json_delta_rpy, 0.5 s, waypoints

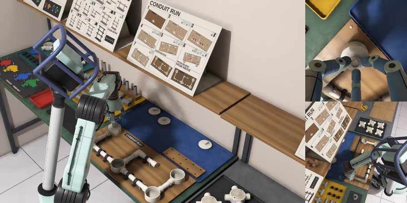R 276 372 76, 0 -1 -100, 62 -78 1, 19, tips 0 -19 145, 15 9 144, -15 9 144. Base. Camera -88 -1115 1294, 29 76 -58, 93 -36 0

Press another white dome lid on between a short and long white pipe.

{"arm": {"position": {"x": 173.6, "y": 65.3, "z": -8.6}, "rotation": {"roll": 4.9, "pitch": -21.7, "yaw": 9.3}, "grip": 0.19, "thumb": {"thumb_x": 0.0, "thumb_y": -2.7, "thumb_z": 1.5}, "index": {"index_x": 3.6, "index_y": 2.5, "index_z": 2.5}, "middle": {"middle_x": -4.4, "middle_y": 2.4, "middle_z": 2.2}}, "base": {"forward": 0.0, "left": -0.1, "turn_left": 0.0}}
